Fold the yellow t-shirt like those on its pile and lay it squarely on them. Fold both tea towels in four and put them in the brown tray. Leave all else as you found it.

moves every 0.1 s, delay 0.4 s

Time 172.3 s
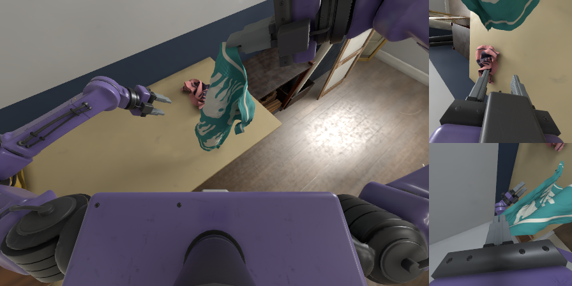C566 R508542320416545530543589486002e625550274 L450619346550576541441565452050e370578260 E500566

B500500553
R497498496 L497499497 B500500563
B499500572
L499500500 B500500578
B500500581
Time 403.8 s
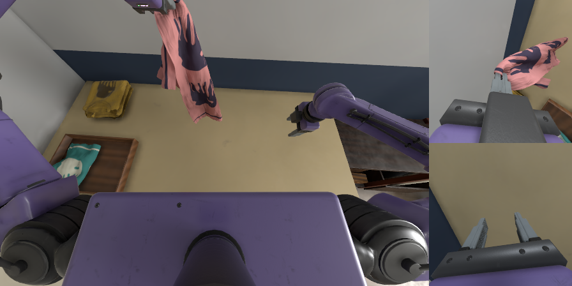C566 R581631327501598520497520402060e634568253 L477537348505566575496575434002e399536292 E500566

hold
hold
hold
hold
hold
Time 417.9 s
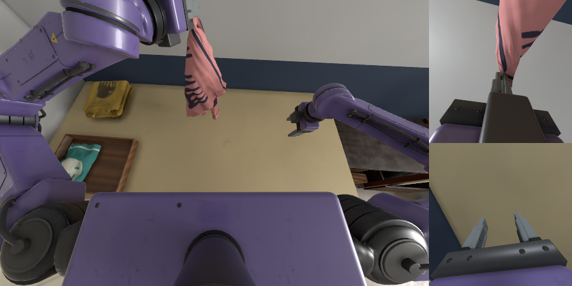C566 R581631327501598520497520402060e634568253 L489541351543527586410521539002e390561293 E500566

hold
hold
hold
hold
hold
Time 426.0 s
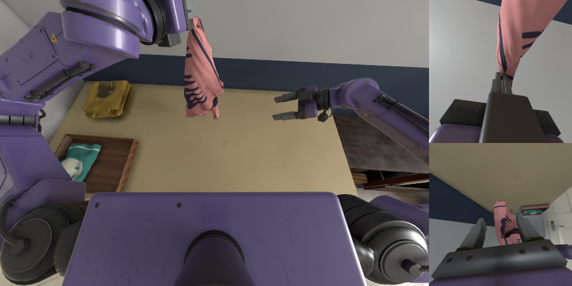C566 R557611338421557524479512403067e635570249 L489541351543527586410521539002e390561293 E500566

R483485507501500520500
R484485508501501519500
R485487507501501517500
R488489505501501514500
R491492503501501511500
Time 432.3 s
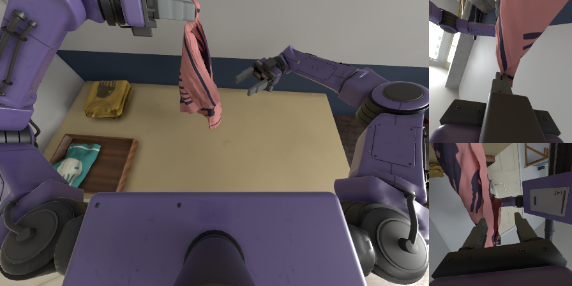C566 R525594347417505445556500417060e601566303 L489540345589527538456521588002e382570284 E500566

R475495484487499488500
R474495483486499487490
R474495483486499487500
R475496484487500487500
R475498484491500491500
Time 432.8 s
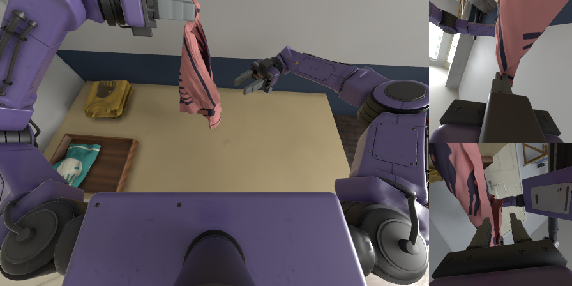C566 R521593344417506444555491417042e601565302 L489540345589527538456521588002e382570284 E500566

R475500483
R476502482
R476502482
R476503483
R477503484
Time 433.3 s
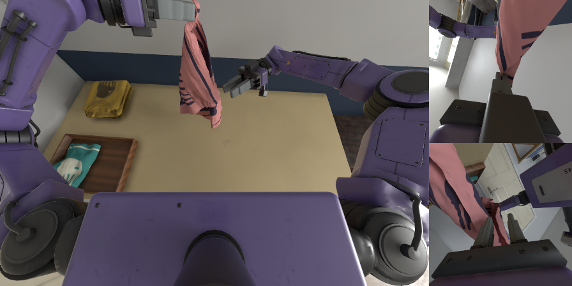C566 R510592337419510442552467421032e599559303 L489540345589527538456521588002e382570284 E500566

R484502489
hold
hold
R501500500500500500482
hold
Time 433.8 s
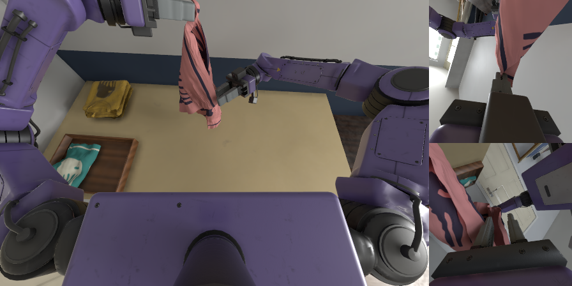C566 R500593330419510442552467422032e598558304 L489540345589527538456521588002e382570284 E500566

hold
hold
R500500500500500500486
hold
hold
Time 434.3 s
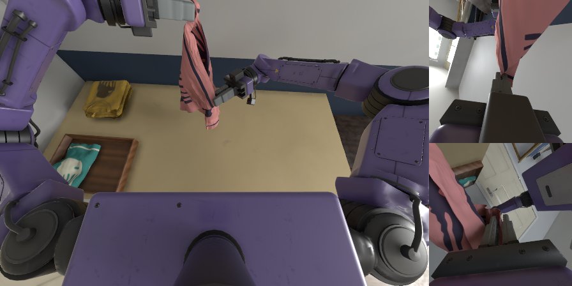C566 R499593329419510442552467422014e597558304 L489540345589527538456521588002e382570284 E500566

hold
hold
hold
hold
hold
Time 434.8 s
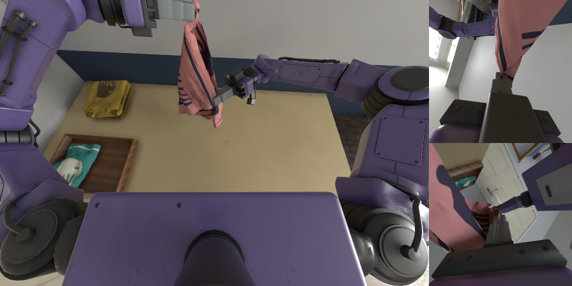C566 R499593329419510442552467422002e597558304 L489540345589527538456521588002e382570284 E500566

hold
hold
hold
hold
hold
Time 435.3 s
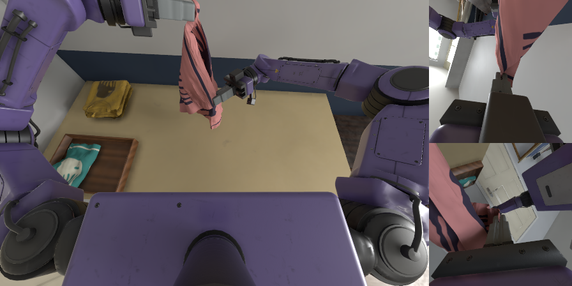C566 R499593329419510442552467422002e597558304 L489540345589527538456521588002e382570284 E500566

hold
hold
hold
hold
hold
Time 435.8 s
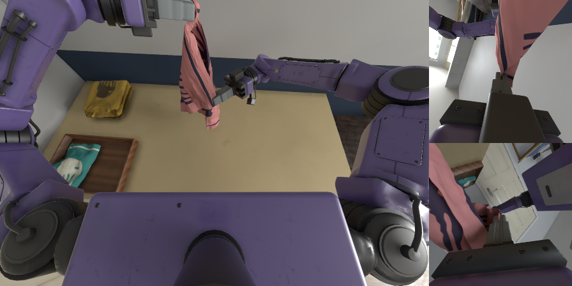C566 R499593329419510442552467422002e597558304 L489540345589527538456521588002e382570284 E500566

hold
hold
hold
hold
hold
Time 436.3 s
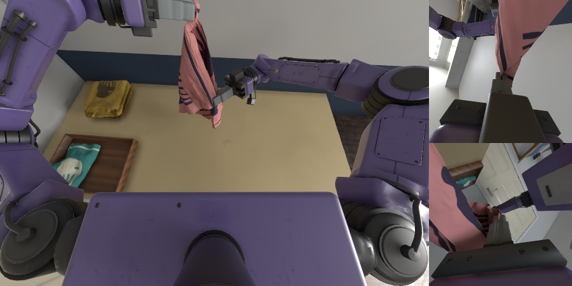C566 R499593329419510442552467422002e597558304 L489540345589527538456521588002e382570284 E500566

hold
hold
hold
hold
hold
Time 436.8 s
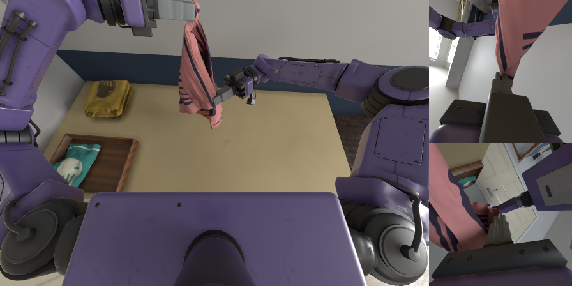C566 R499593329419510442552467422002e597558304 L489540345589527538456521588002e382570284 E500566

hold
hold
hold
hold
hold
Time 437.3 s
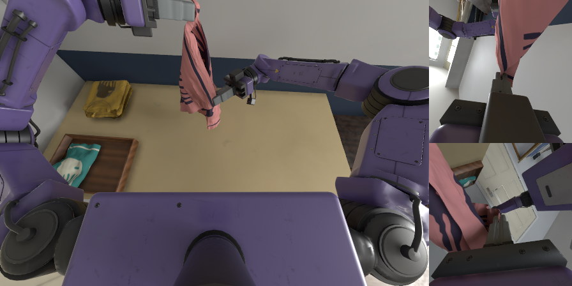C566 R499593329419510442552467422002e597558304 L489540345589527538456521588002e382570284 E500566

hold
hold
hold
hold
R504497502503502497500 L497500502497495498500
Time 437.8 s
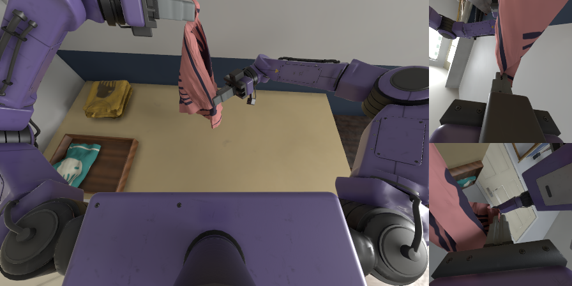C566 R499593329419510442552467422002e597558304 L489540345589527538456521588002e382570284 E500566

R508494505507504494500 L494499505494490497500
R511491507510506491500 L491499507492485496500
R511490507510506490500 L491498506492484496500
R511490508510506490500 L491499506492483496500
R511490508510506490500 L492499507492484496500
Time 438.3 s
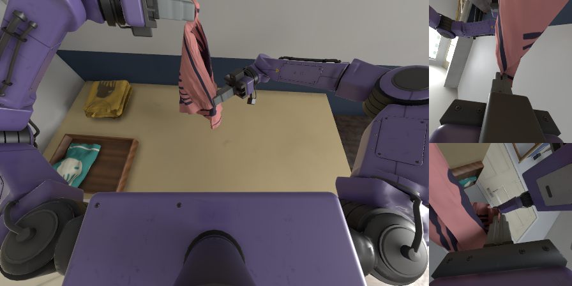C566 R500593329419512443551467421002e598558303 L489540345588527540454523586002e382570284 E500566

R511490509510506490500 L491500508491483496500
R511490509510506490500 L492500508491484497500e500493500
R511490509510506490500 L492500507491483497500
R511490508510506490500 L492500506491484496500
R510489509510506490500 L492501507491483496500
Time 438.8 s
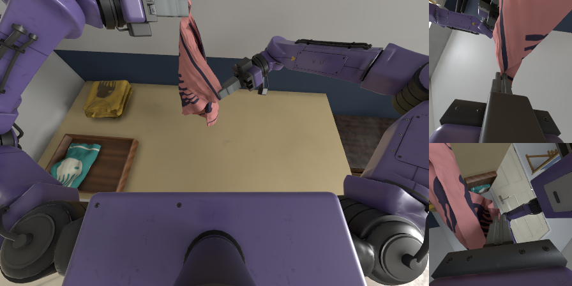C566 R504588333417532454539473412002e602548298 L485540348578527556438536569002e379566280 E500566

R510489509510506490500 L492502507491483496500
R510488509510506490500 L493501507491483496500
R510488509510506490500 L493501506491483496500
R510488509510506490500 L493501506491484496500
R509488509510506490500 L493502506491484497500
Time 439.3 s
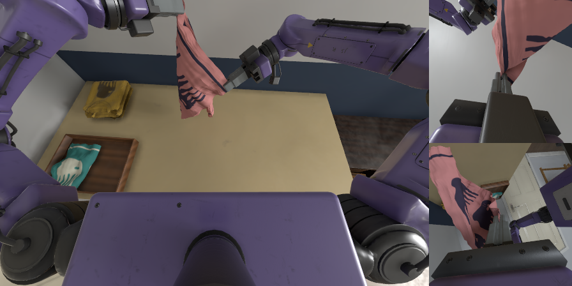C566 R509584337420550467528482406002e605540292 L481541352564532570426548547002e379562280 E500566

R509488509510507490500 L493502507492484497500e511491511
R509488509510507490500 L494502507492483497500
R509488509510506490500 L494502506492483496500
R509488509510506490500 L494502506491483496500
R508487510510506490500 L494503506490485494500
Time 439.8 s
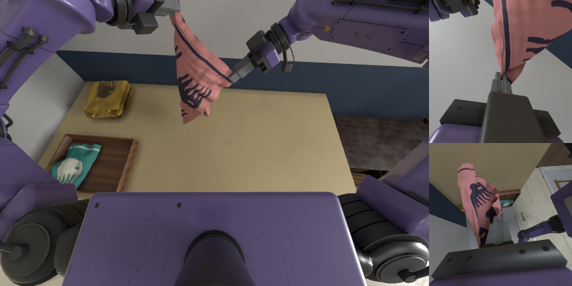C566 R513579341426565482517493402002e605531286 L478541354548538579421557521002e382558283 E500566

R508487510510506490500 L494503506490486493500
R508487510510506490500 L494503506490487491500
R508487509510506490500 L494503506490488491500
R508487509510506490500 L494503506489488490500
R508487509510506491500 L495503506489488491500
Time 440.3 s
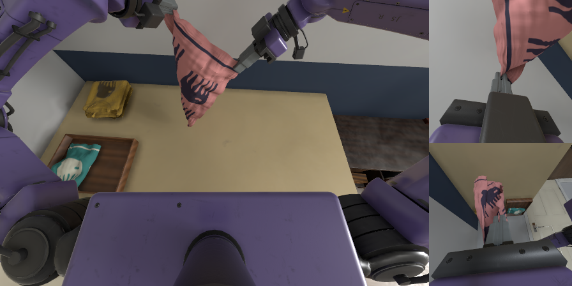C566 R517574345436577499508506400002e603523280 L476542357532546583423563494002e386553287 E500566

R507487510510506491500 L495503505490488491500
R508487510510507490500 L495504505490487491500e507495505
R507486510510507490500 L495504505490488490500
R507485510510506490500 L495504506490488491500
R507485510510506490500 L495504506490488491500
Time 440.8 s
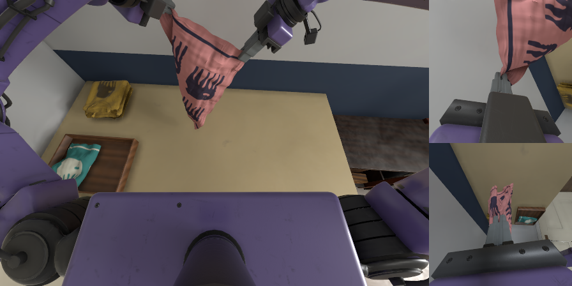C566 R521568350449584518500521402002e599515273 L473544360523556580437571469002e390548289 E500566

R507485510510506490500e486488489 L496504505490488491500
R507486510510506490500e490491492 L496504505490487491500
R506485510510506490500e493494495 L496504505490487490500
R506485511510506490500e493495496 L496505506489488491500
R506484511510506490500e492496497 L497506505489488490500
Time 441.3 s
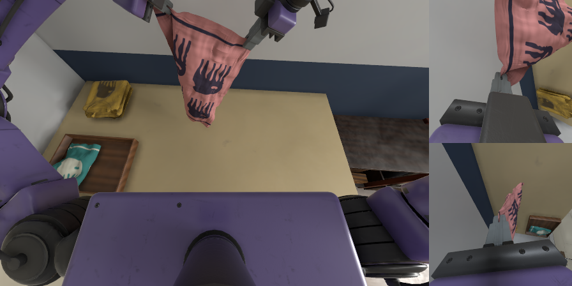C566 R524562354465587535496536407002e592508267 L471546363518565574455572448002e393546291 E500566

R505484511510506490500e492496498 L497505505490488491500
R505484510511507490500e492496499 L497505505490488490500
R504484510511507490500e492496500 L498505505490488491500
R504485510510506491500e492497501 L498506505490488491500
R503489508507504494500e494498501 L499505503493492494500
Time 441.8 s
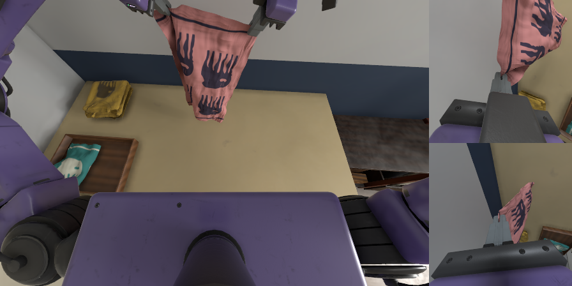C566 R527555359481585550494549413002e589506265 L469548365515573566476568430002e395543292 E500566

hold
hold
hold
hold
hold
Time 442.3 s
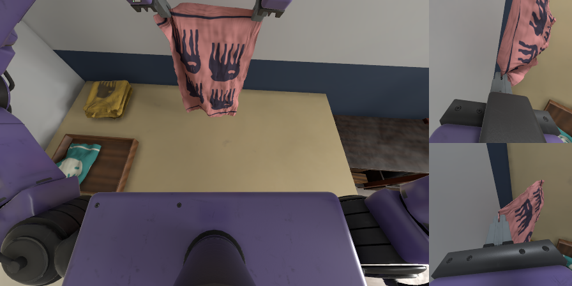C566 R528550362494579561494560421002e586505266 L469550367514579559494560421002e397542293 E500566

hold
hold
hold
hold
hold
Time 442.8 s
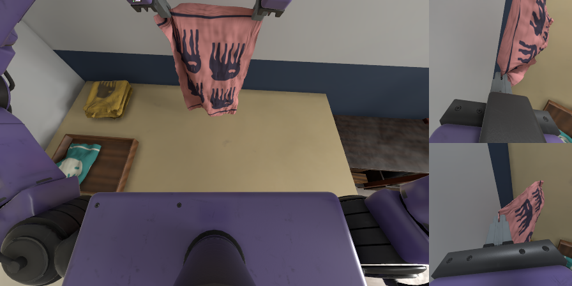C566 R528550362494579561494561421002e586505266 L469550367515579559494560421002e397542293 E500566

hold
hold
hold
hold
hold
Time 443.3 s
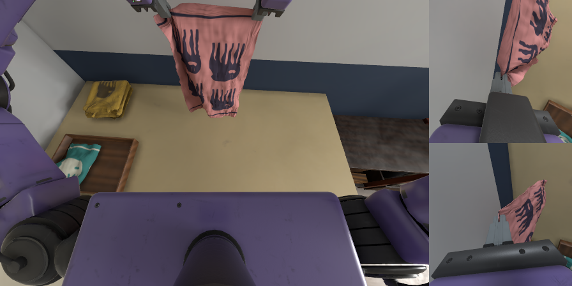C566 R528550362494579561494561421002e586505266 L469550367515579559494560421002e397542293 E500566

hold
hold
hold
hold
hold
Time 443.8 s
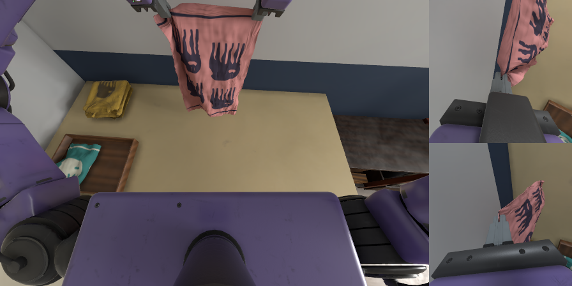C566 R528550362494579561494561421002e586505266 L469550367514579559494560421002e397542293 E500566

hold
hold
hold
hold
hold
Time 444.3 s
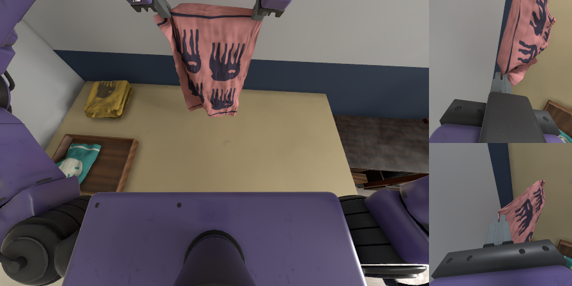C566 R528550362494579561494561421002e586505266 L469550367515579559494560421002e397542293 E500566

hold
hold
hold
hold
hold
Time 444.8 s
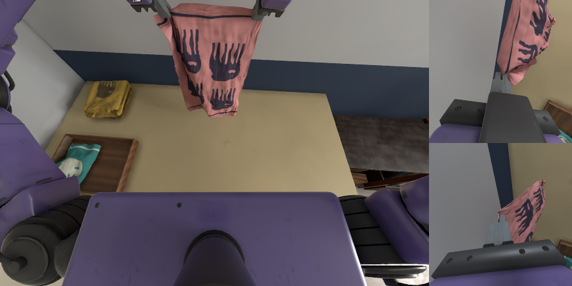C566 R528550362494579561494561421002e586505266 L469550367515579559494560421002e397542293 E500566

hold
R502499512501500499500e503507512 L500499512501499500500
R503498526503500499500e502510522 L501498526503499500500
R505498543505500500500e497513529 L502498543505500499500
R507500553506500500500e491512530 L503500554506500499500
R507503555507500500500e488512529 L502503555507500499500
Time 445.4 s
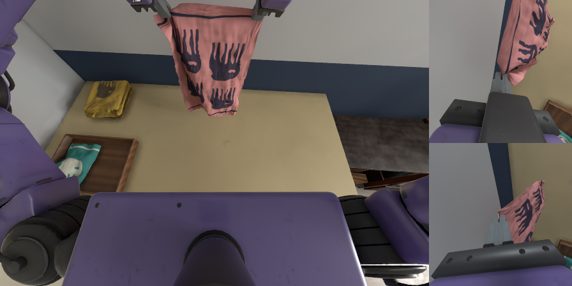C566 R528550362494579561494561421002e586505266 L469550367514579559494561421002e397542293 E500566

R506506549508500499500e489512526 L501506550508499500500
R505512539508500499500 L500512539508500500500
R504519528508500499500 L499519529508500500500
R503528516 L499529516
R502536505 L498537505e488520500
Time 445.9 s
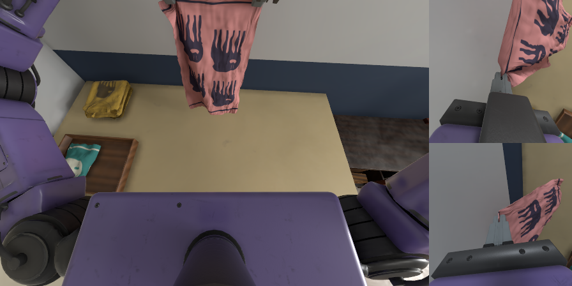C566 R530550381494575566494565425002e584510276 L470550385515575564495565425002e404544298 E500566

R501542493 L497542493e484519497
R500543484499501500500 L496543483498499500500e481519494
R500540475497501500500 L496540475496499500500e480515491
R499536470495501500500 L496536469494499501500e481511490
R499531465493500500500 L495532465493500501500e481509489
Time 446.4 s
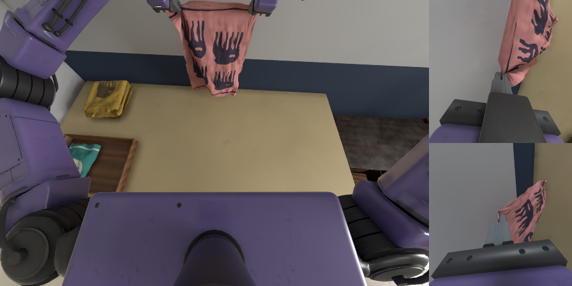C566 R531563390495570571495571430002e582513283 L470563394516570570494571430002e404552301 E500566

R499528462493500500500 L495528462493500501500
R499524459493500500500 L495525460493500501500
R499522457493501500500e507494485 L495522458493500501500
R499520456493501500500 L495520456493500501500
R499520455493501500500 L495519455493499501500
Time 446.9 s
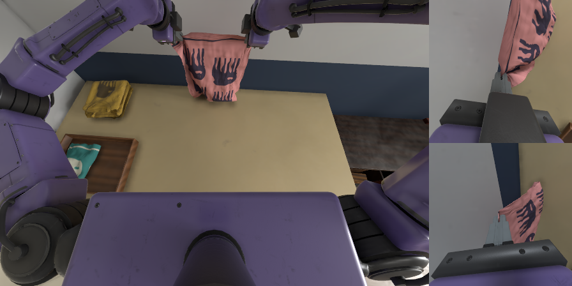C566 R530578378494574567495566425002e583511279 L469578382515574565495566425002e396557297 E500566

R499520455492500500500 L495520455492499501500e484501485
R499521456492500500500 L495520456492499501500e485504486
R499522457491500500500 L495522457491500501500
R499524459491501500500e506499493 L495523459490500501500
R499525460490501500500e512505500 L495525460490500502500
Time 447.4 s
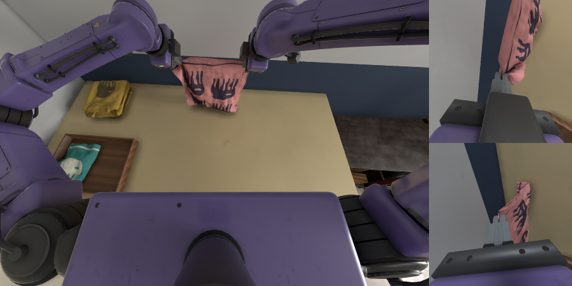C566 R528585361494580560494560420002e585508274 L468586366515580559494560420002e390557292 E500566

R499526461490500500500e514507504 L495526461490500502500
R499528461490500500500e510506504 L496527462490500502500
R499529462490500500500 L495528463490500501500
R498530462490501500500 L495529463490499501500
R498530463490500501500 L495530463490500501500
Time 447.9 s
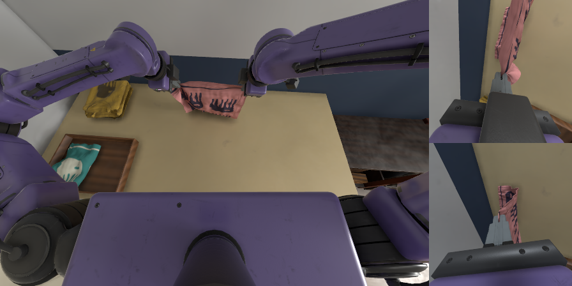C566 R527595344494586550493550413002e588507270 L467595348514586548494549413002e385559287 E500566

R498530463488500501500 L495530463488500501500
R499531463485500501500 L496530463485500502500
R499531463482500501500 L496530464483500502500e498509498
R499530464481500501500 L496529465482500502500
R499526469483500501500e506516520 L496526469483500502500
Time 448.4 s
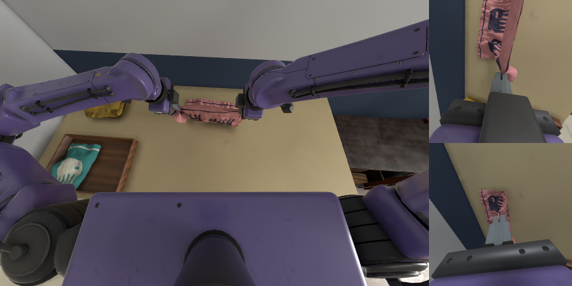C566 R526609326492593536493536407002e590509272 L466609331513593534493535407002e381562282 E500566

R499522474486500500500 L496521473486500502500
R500517479489500500500 L497516479489500502500
R501512484492500500500 L498512485492500501500
R501507490 L498507491
hold
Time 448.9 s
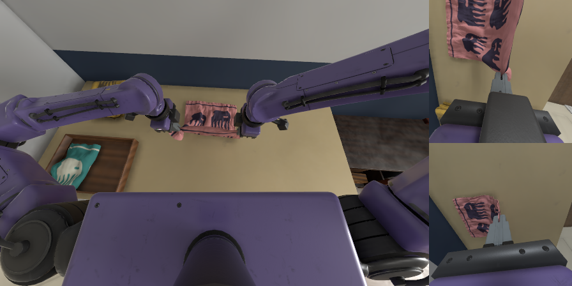C566 R525619314490598515493514401002e590513278 L465619318511598513493514401002e380564281 E500566

hold
hold
hold
hold
hold
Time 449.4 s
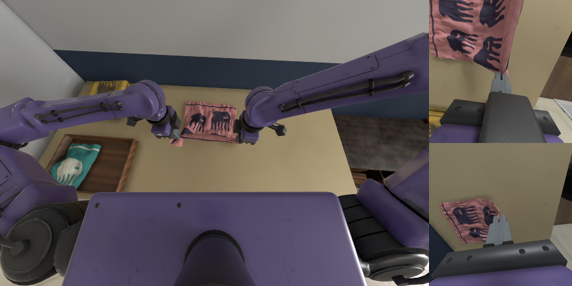C566 R525623309490599507493506400002e591516282 L464623313511599505493506400002e380565282 E500566

hold
R501506494498501500500 L498506494498500501500
R500512487496501500500 L498512488496500501500
R500520479494501500500 L497521481494501501500
R499525474493501500500 L497525477493501501500
R499528471492501500500 L496528473493501501500
R499528470492501500500e487510518 L496528472492501501500
R499528469492500500500e487511518 L496528471492501501500e497515495
R499528469493501500500 L496528471492501501500
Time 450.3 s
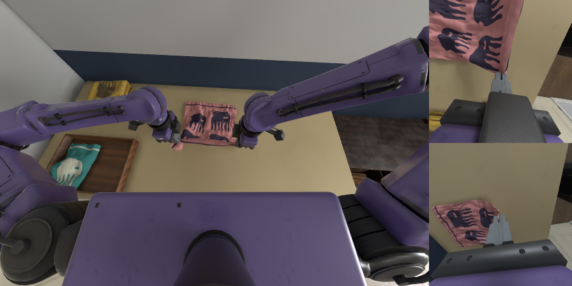C566 R524629303490599501492501400002e588517284 L464629308510599499492500400002e379567281 E500566

R499528469493501500500 L497527470493501501500
R499527469493500500500 L496527470493500501500
R499527468493500501500 L496526469494500501500
R499526469493500501500 L496525470494500501500
R500523472494500500500 L497522473494500501500
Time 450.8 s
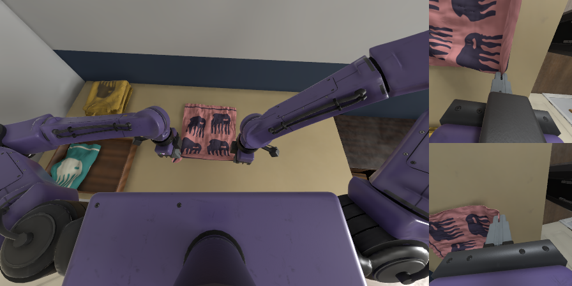C566 R523640292489599492491491401002e583520290 L463640297509599489491490401002e378572280 E500566

R500519476495500500500e480512513 L497519477495500501500
R500514482496500500500e485510510 L497514483496500501500
R500510487497500500500e490508507 L498510487
R501506492e493504504 L499505492
Re497502502 L499502496499501500500
